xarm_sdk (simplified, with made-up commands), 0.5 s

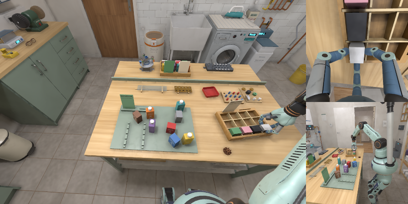R 395 -425 53, -2 0 -100, 94 -35 -2, 41, tips 0 -29 146, 25 15 146, -23 13 146. Base. Camera 47 214 683, 62 3 -78, 5 -100 0
arm.set_servo_cartesian([394.9, -425.3, 53.1, -178.9, 0.1, 69.4])
arm.set_gripper_position(243)
arm.move_thumb(0.0, -29.5, 146.3)
arm.move_index(24.8, 14.7, 146.1)
arm.move_middle(-23.2, 13.0, 146.0)
base.move(0.0, 0.0, 0.0)

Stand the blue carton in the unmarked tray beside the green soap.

arm.set_servo_cartesian([394.9, -425.3, 53.2, -178.9, 0.1, 69.4])
arm.set_gripper_position(306)
arm.move_thumb(0.0, -33.4, 146.3)
arm.move_index(28.9, 16.8, 146.0)
arm.move_middle(-29.1, 16.3, 146.0)
base.move(-0.1, -0.2, 0.0)
